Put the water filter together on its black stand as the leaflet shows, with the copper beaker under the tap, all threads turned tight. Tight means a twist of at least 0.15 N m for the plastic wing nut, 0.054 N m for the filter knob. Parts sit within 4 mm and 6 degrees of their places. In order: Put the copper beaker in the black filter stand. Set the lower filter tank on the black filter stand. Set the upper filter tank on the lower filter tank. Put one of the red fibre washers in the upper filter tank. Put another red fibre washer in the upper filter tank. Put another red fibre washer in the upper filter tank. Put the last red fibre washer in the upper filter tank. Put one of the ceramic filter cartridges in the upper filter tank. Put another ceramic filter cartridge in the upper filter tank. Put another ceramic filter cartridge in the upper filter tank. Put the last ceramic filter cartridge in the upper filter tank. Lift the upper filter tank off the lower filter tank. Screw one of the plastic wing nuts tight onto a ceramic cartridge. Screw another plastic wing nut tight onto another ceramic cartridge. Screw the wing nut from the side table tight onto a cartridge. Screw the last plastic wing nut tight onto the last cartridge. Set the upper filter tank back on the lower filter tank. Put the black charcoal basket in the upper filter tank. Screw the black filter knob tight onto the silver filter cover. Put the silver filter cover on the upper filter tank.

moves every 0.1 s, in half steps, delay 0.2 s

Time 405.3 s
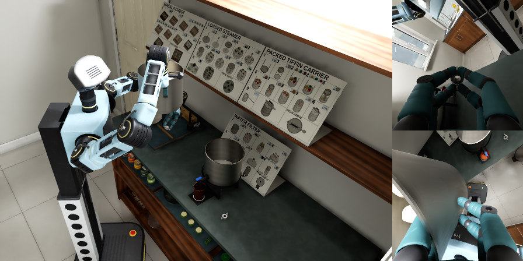C538 R472677532498595530508530405000t519493629i519507631m481508630r481495630e455670457 L471772601471524407451579536000t518506630i519492631m481492630r481507630e415731650

L440426348448502625500
L440422354449524617500
L440416360447540609500
Rt500525483m500460467r500539465 L442410370441556598500
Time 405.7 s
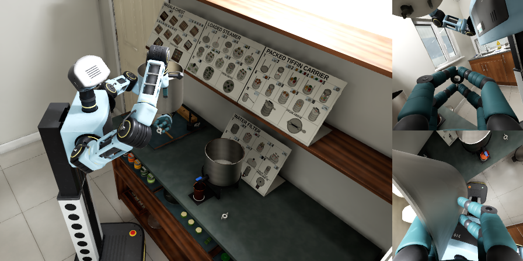C538 R472677532498595530508530405000t519493629i519507631m481508630r481495630e455670457 L463759575484478404405531508000t518506630i519492631m481492630r481507630e409731652

L443404382435566588500
L451402399426574578500
L460400415416576570500
L472404433410574561500
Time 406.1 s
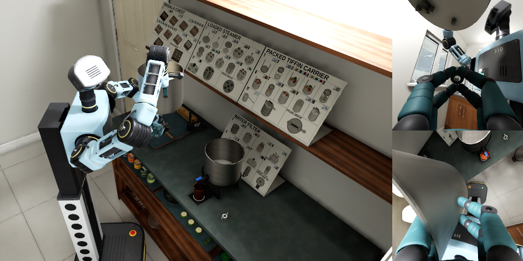C538 R472677532498595530508530405000t519493629i519507631m481508630r481495630e455670457 L454743554484439422408480534000t518506630i519492631m481492630r481507630e416741646

L481410451411566551500
L491422468421552540500
L497436482439536528500
L496454490462522517500
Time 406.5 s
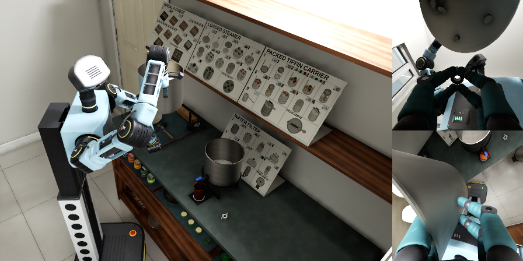C538 R472677532498595530508530405000t519493629i519507631m481508630r481495630e455670457 L449726543489405470442481579000t518506630i519492631m481492630r481507630e427758628

L496468496
L496482500494504504500
hold
hold
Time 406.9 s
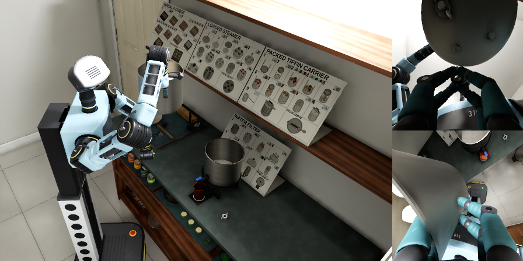C538 R472677532498595530508530405000t519493629i519507631m481508630r481495630e455670457 L449717541499400499458500591000t518506630i519492631m481492630r481507630e431765615

hold
hold
hold
hold
L494500500
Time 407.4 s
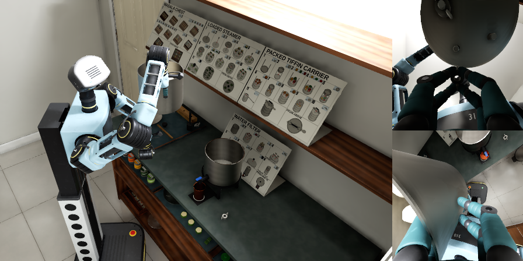C538 R472677532498595530508530405000t519493629i519507631m481508630r481495630e455670457 L449716541500400500459500591000t518506630i519492631m481492630r481507630e431765615

hold
hold
L496500500
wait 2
Le514488500
Le534472501
Lt500486493m500522487e550456501
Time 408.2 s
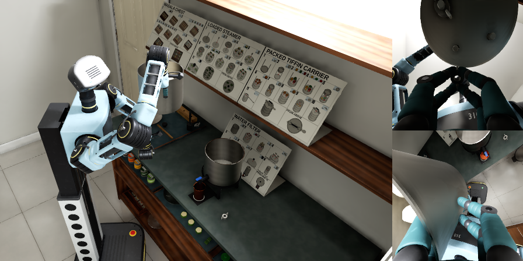C538 R472677532498595530508530405000t519493629i519507631m481508630r481495630e455670457 L449716541500400500459500591000t518506630i519492631m481492630r481507630e430765615

Le558448500
Le554448498
hold
hold
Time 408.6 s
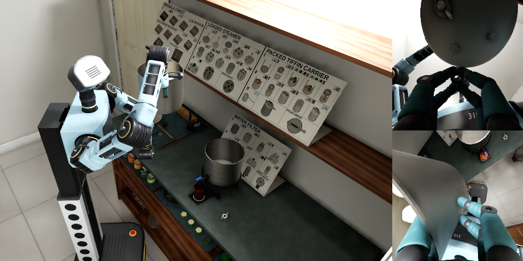C538 R472677532498595530508530405000t519493629i519507631m481508630r481495630e455670457 L449716541500400500459500591000t518506630i519492631m481492630r481507630e437759616

hold
hold
hold
hold
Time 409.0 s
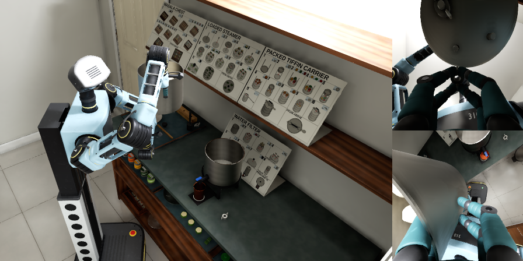C538 R472677532498595530508530405000t519493629i519507631m481508630r481495630e455670457 L449716541500400500459500591000t518506630i519492631m481492630r481507630e441755616

L502498500
L508498502
L520496509
L530494511498500500500
L540494515e512482504
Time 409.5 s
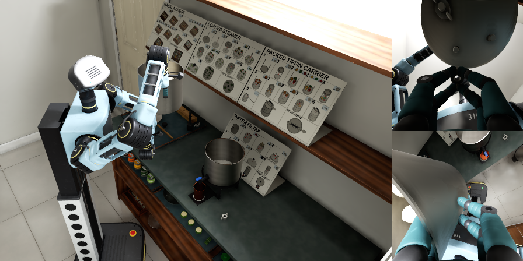C538 R472677532498595530508530405000t519493629i519507631m481508630r481495630e455670457 L450716542500400500459500591000t518506630i519492631m481492630r481507630e441755616

L542492515
L540492513
L534490511498500500500
L522488509
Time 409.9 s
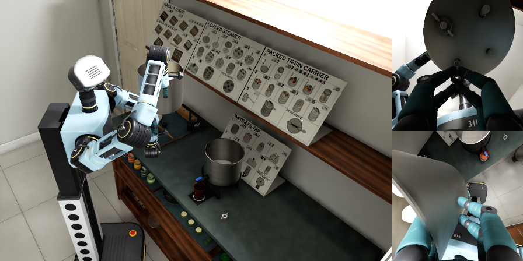C538 R472677532498595530508530405000t519493629i519507631m481508630r481495630e455670457 L457715544500400500459500591000t518506630i519492631m481492630r481507630e443752616

L510486504
L502486500
L498488500
L496490500
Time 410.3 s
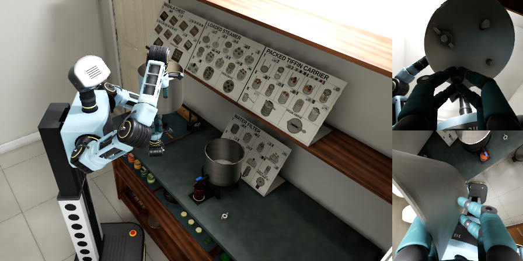C538 R472677532498595530508530405000t519493629i519507631m481508630r481495630e455670457 L461714546500400501459501591000t518506630i519492631m481492630r481507630e444751617

hold
hold
L496498498
hold
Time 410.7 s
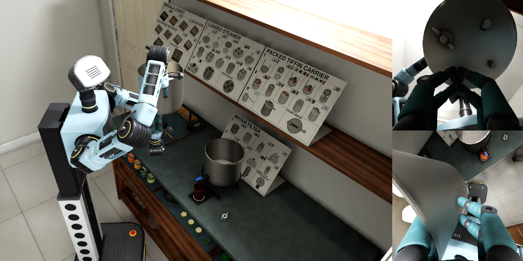C538 R472677532498595530508530405000t519493629i519507631m481508630r481495630e455670457 L461712546500400501459501591000t518506630i519492631m481492630r481507630e444750617

hold
L496496498
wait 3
L496492498
L496486498
L496480498
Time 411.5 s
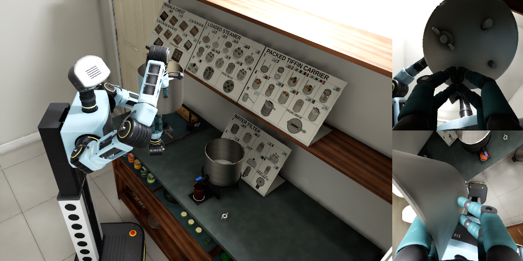C538 R472677532498595530508530405000t519493629i519507631m481508630r481495630e455670457 L461712546500400501459501591000t518506630i519492631m481492630r481507630e444750617

L496480500500492500500
L496486500500456500500
L496492500500418500500
L496498498500410500500e486520500
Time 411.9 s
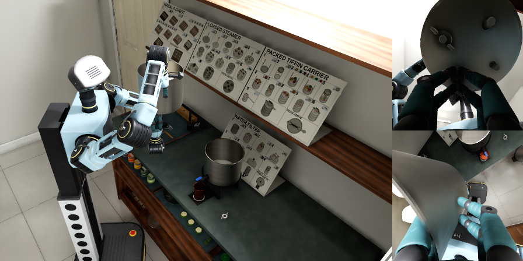C538 R472676532498595530508530405000t519493629i519507631m481508630r481495630e455670457 L462709546500400501457501590000t518506630i519492631m481492630r481507630e444749618

L496500498500424500500
L496500498500442500500
L496500498500450500500
R496492498 L496500498500452502500
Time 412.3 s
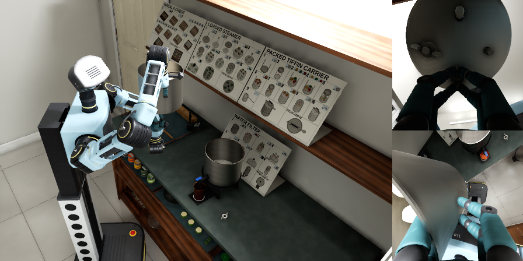C538 R472676532498595530508530405000t519493629i519507631m481508630r481495630e455670457 L461709546500400501420501560000t518506630i519492631m481492630r481507630e442752618

L496502498500452500500
L496502500500452500500
L496502500502454500500
L496500500500454500500e492508500
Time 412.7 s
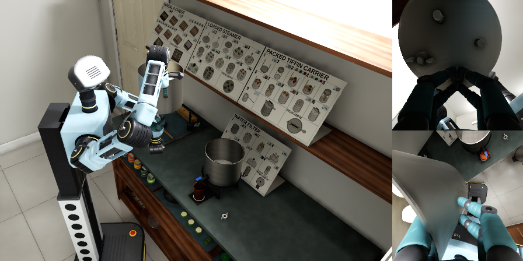C538 R472676532498595530508530405000t519493629i519507631m481508630r481495630e455670457 L462709546500400502406501535000t518506630i519492631m481492630r481507630e440755617

L496500498500454500500
L496500498500452500500t500487494i500523488r500478487
L496502498500452502500
L496502498500452500500
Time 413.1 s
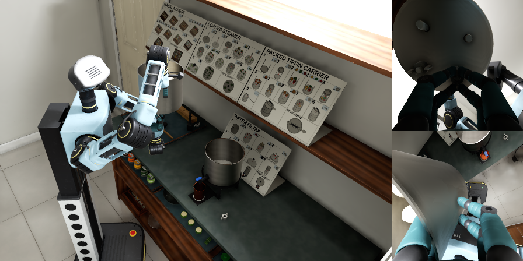C538 R472677532498595530508530405000t519493629i519507631m481508631r481495630e455670457 L462710546500400501400501508000t518506630i519492631m481492630r481507630e438757617

L496502498500454500500
L496502500500454500500
L496502500500454500500
L496502500500452500500e492508498
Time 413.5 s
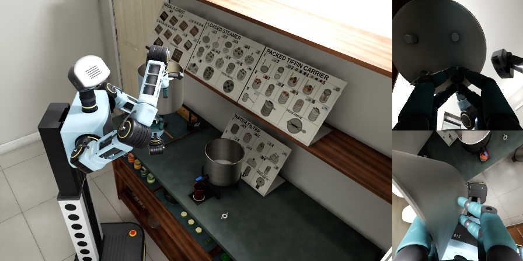C538 R472677532498595530508530405000t519493629i519507631m481508631r481495630e455670457 L462710546500400501402500480000t518507631i519492631m481492630r481507630e436759617

L496504498502454500500
L496504498502468500500
hold
Rt500526482m500460466r500538466 L496502500500496500500
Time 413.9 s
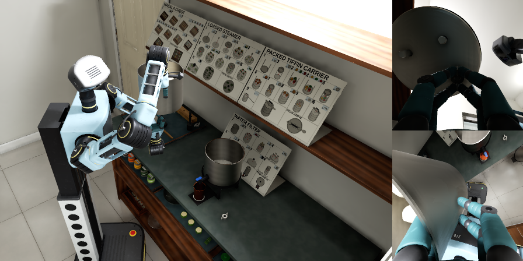C538 R472677532499595530508530405000t519493629i519507631m481508631r481495630e455670457 L462711546500400501411500455000t518507631i519492631m481492630r481507630e435761616

hold
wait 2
L496504498500492500500
L496504498500456500500
L496504498500412502500
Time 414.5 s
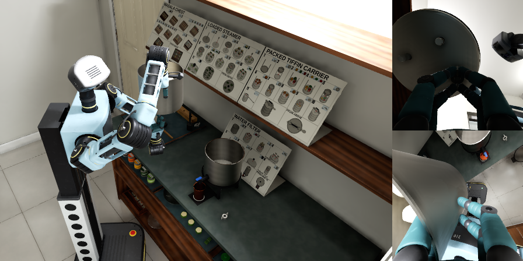C538 R472677532499595530508530405000t518493629i519507631m481508630r481495630e455670457 L462711546500400501413500451000t518507631i519492631m481492630r481507630e434761616

L496502500500380502500
L496502500500366502500e464532487
L496502500500364502500
L496504500500362502500
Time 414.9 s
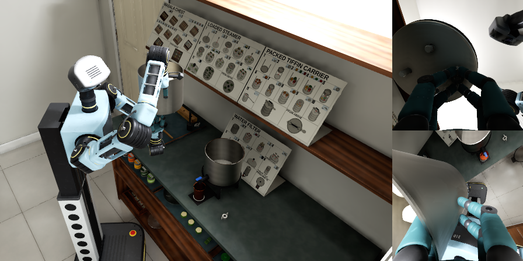C538 R472677532499595530508530405000t518493629i519507631m481508630r481495630e455670457 L462711545499400502439499421000t518507631i519492631m481492630r481507630e431765614

L496504498500362502500
L496504500500362502500e457534475
L496502500500362504500
L496502500500362504500
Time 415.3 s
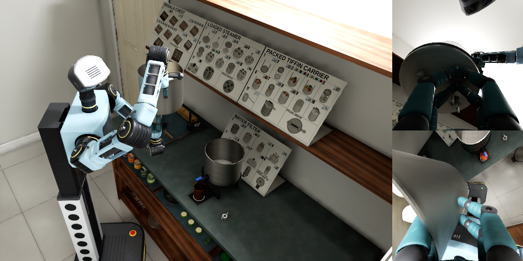C538 R472677532499595530508530405000t518493629i519507631m481508630r481495630e455670457 L462711546499400502514498401000t518507631i519492631m481492630r481507630e424771611

L496502500500362502500
L496502500500362502500e451528459
L496504498500362502500
L496502500500362502500
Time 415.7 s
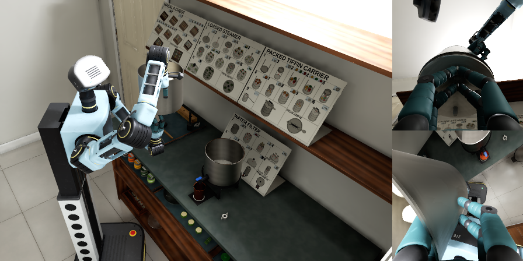C538 R472677532499595530508530405000t518493629i519507631m481508630r481495630e455670457 L462711546499400501581499441000t518507631i519492631m481492630r481507630e417776606

L496502500500362502500
L496502500498362502500e450518443
L496502498498362502500
L496502498498362502500
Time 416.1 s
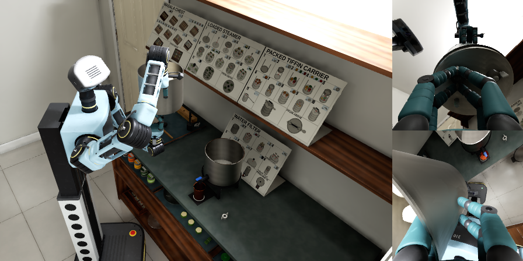C538 R472677532499596530508530405000t518493629i519507631m481508631r481495630e455670457 L462711546499400501598499518000t518507631i519492631m481492630r481507630e408780598

R496488498512500502500 L496502498500362502500
L496502500500368502500
L496502500500406502500
hold
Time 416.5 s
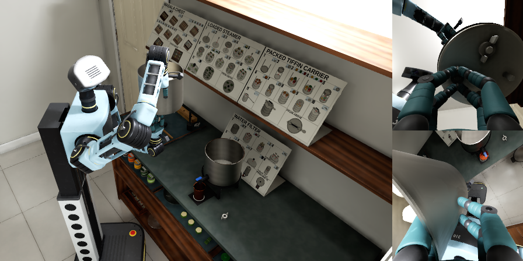C538 R472677532499596529508529405000t518493629i519507631m481508631r481495630e455670457 L462711545499400501555501583000t518507631i519492631m481492630r481507630e400782587

L496502500500484500500
L496502500500496500500
hold
hold
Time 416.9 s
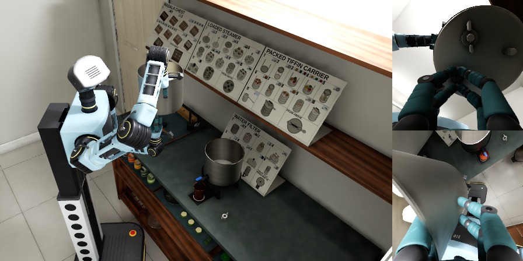C538 R472677532499595530508530405000t518493629i519507631m481508631r481495630e455670457 L462711545500400501517501599000t518507631i519492631m481492630r481507630e395782580

L496496500
L496492500500510500500
L496492500500550498500e525502531
L494494500500598498500e540502557
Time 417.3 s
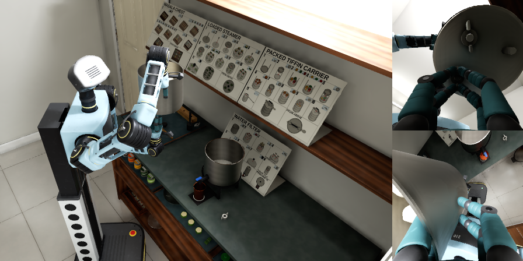C538 R472677532499595530508530405000t518493629i519507631m481508630r481495630e455670457 L462710546500400501516501599000t518507631i519492631m481492630r481507630e395782580

L496498500500632498500
L496498500500646498500
L496498500500650498500
L496498500500650498500e560480570
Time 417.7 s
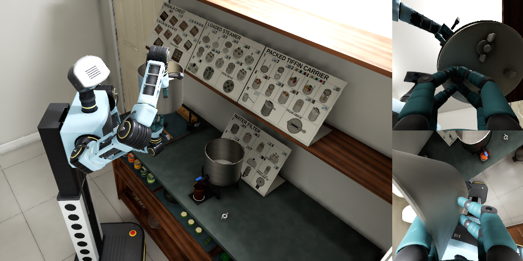C538 R472677532498595531508531405000t518493629i519507631m481508630r481495630e455670457 L462710546500400501565501576000t518507631i519493631m481492630r481507630e400782587

L496498498502650498500
L496498498502650498500
L496500500500650498500
L496498500500650498500
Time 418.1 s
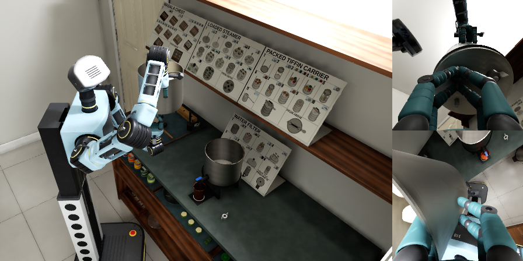C538 R472677532498595531508531405000t518493629i519507631m481508630r481495630e455670457 L462710545500400501600500498000t518507631i519493631m481492630r481507630e409780599

L496498500500650496500e559464544
L496498498500650496500
L496498498500650498500
L496498500500650498500
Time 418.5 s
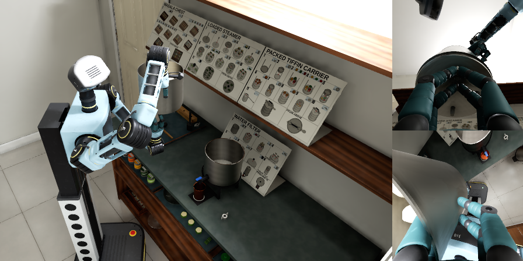C538 R472677532498595531508531405000t518493629i519507631m481508630r481495630e455670457 L462710546500400501562499422000t518507631i519493631m481492630r481507630e418775607

L496498500500650498500e551460527
L496498500500650498500
L496498498500650498500
L496498498500650498500
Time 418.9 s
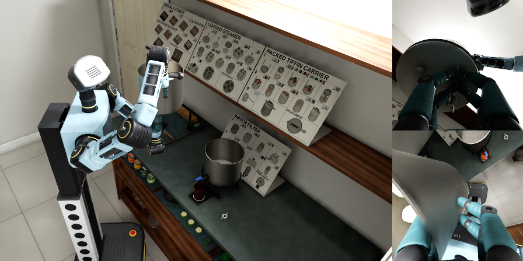C538 R472677532498595531508531405000t518493629i519507631m481508630r481495630e455670457 L461710546500400501479499402000t518507631i519493631m481492630r481507630e427769613

L496498498500650498500e542458511
L496498498500652498500
L496498498500650498500
L496498498500650498500
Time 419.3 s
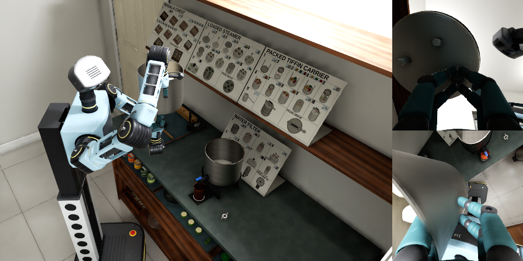C538 R472677532498595530508531405000t518493629i519507631m481508630r481495630e455670457 L462710546500400501411499454000t518507631i519493631m481492630r481507630e434762616

L496498498500650498500e534460505
L496498498500652498500
L496498500500652498500
L496498500500642498500
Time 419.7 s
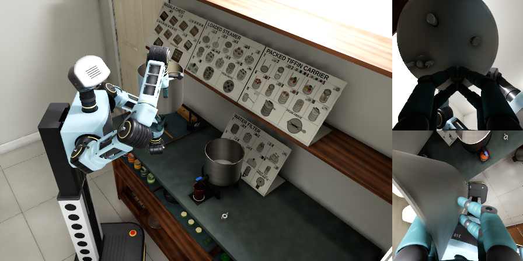C538 R472677532498595530508530405000t518493629i519507631m481508630r481495630e455670457 L462710546500400501408501539000t518507631i519493631m481492630r481507630e440755617

L494498498500602498500e522472499
L494498498
hold
Lt500485493m500521488
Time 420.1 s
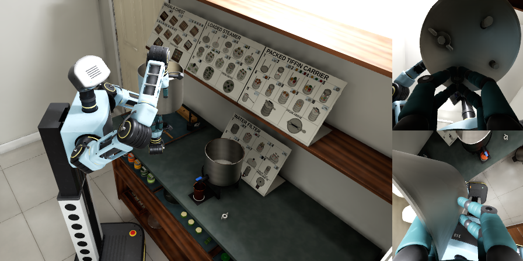C538 R472677532498595530508530405000t518493629i519507631m481508630r481495630e455670457 L462710546500400501459501591000t518507631i519493631m481492630r481507630e444750618

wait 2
L496506498
L496512498500494500500
L496514498500456500500
L496510500500410500500
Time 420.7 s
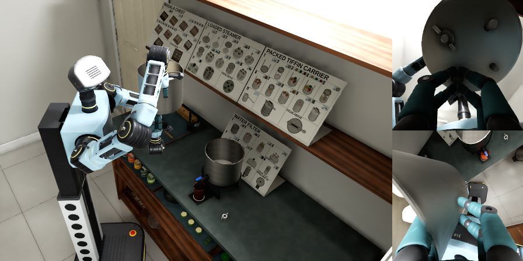C538 R472677532498595530508530405000t518493629i519507631m481508630r481495630e455670457 L462710546500400501462501593000t518507631i519492631m481492630r481507630e445749617

L496506500502376500500
L496504500502362502500e472534499
L496504498500358502500
L496504498500356502500
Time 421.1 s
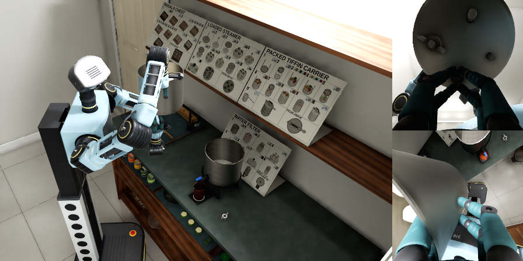C538 R472677532499595530508530405000t518493629i519507631m481508631r481495630e455670457 L462711546500400501430501571000t518506631i519492631m481492630r481507630e442752617

L496504498500356500500
L496504498502356502500e468534493
L496504500502356502500
L496504500500358502500
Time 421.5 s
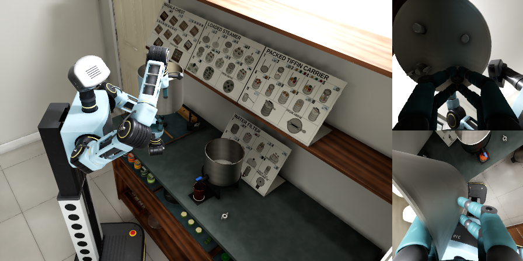C538 R472677532499596530508530405000t518493629i519507631m481508631r481495630e455670457 L462711546500400502400500497000t518506631i519492631m481492630r481507630e437759617

L496504500500358502500
L496504498500358502500e462536483
L496504498502356502500
L498506498502356502500
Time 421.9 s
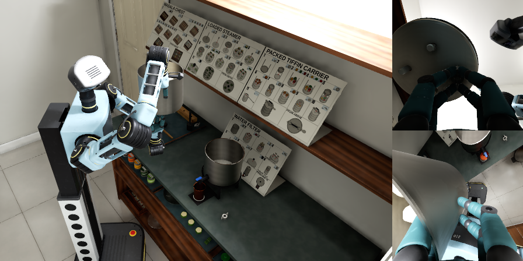C538 R472677532499595530508530405000t518493629i519507631m481508631r481495630e455670457 L461711546500400502434499425000t518506631i519492631m481492630r481507630e431764615

L498506500500356502500
L496504500500356502500e455536473
L496504500500356504500
L496504500500358504500
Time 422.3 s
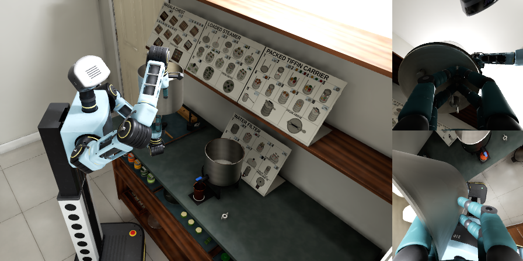C538 R472677532499595530508530405000t518493629i519507631m481508631r481495630e455670457 L462711545499400501511499401000t518506631i519492631m481492630r481507630e425770611

L496504500500358502500
L496504500500358502500e449528459
L496504498500356502500
L496504500498356502500
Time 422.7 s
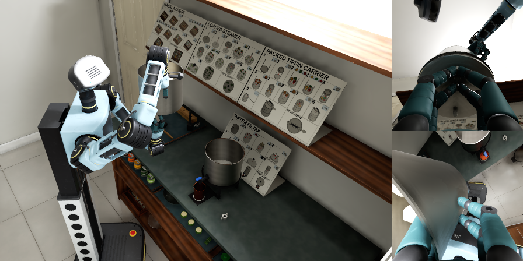C538 R472677532498595530508530405000t518493629i519507631m481508631r481495630e455670457 L461711546499400501580499441000t518506631i519492631m481492630r481507630e417776606

L496504500498356502500
L496504500498356502500e448520440
L496504498500356504500
L496504500500358502500
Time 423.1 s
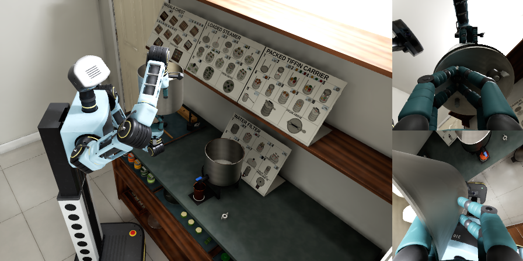C538 R472677532498596530508530405000t518493629i519507631m481508631r481495630e455670457 L461711546499400501598499519000t518506631i519492631m481492630r481507630e408780597

L496504500500358502500
L498504500500364502500
L498504500498402502500t500486492i500523486
hold
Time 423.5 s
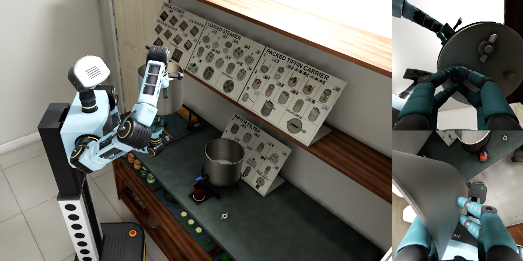C538 R472677532498596530508530405000t518493629i519507631m481508631r481495630e455670457 L461711546499400501553500585000t518506631i519492631m481492630r481507630e399783586

L496504500500482500500
hold
hold
hold
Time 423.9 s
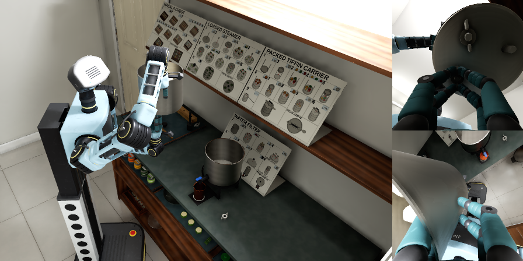C538 R472677532499596530508530405000t518493629i519507631m481508631r481495630e455670457 L462711545499400501513501599000t518506631i519492631m481492630r481507630e395782579

hold
L496496500
L496490500500506500500
L496490500500548500500e521500529
L496494500500596500500e538500555
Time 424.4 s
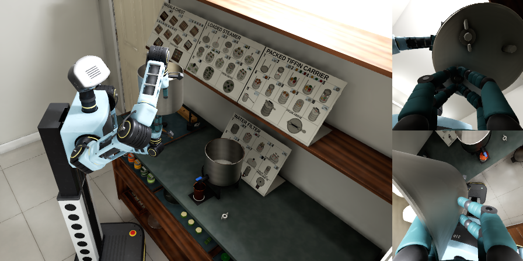C538 R472677532499596530508530405000t518493629i519507631m481508631r481495630e455670457 L462711546499400501513501599000t518506631i519492631m481492630r481507630e395782579

L496496500500632498500
L496498500500646498500
L496498500500650498500
L496498500502652498500
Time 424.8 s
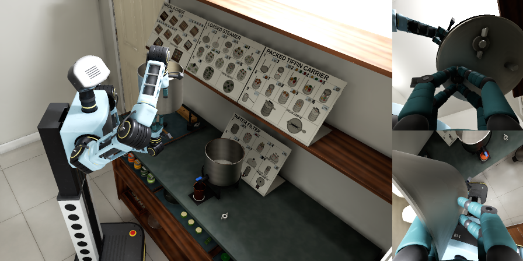C538 R472677532498595531508531405000t518493629i519507631m481508630r481495630e455670457 L461709545500400501553501585000t518507630i519493631m481492630r481507630e399782586

L496498500502652498500e562478570
L496498500502652498500
L496498500500650498500
L496498500500650498500
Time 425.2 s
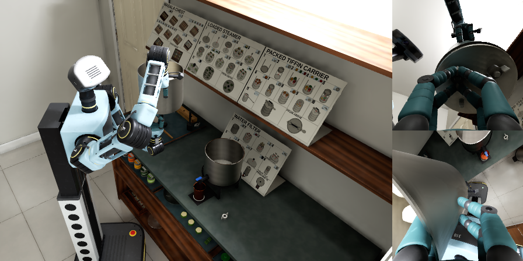C538 R472677532498595531508531405000t518493629i519507631m481508630r481495630e455670457 L462709546500400501599500513000t518507630i519493631m481492630r481507630e409780598

L496498498500650498500e559464544
L496498498500652498500
L496498498500652498500
L496498500500652498500
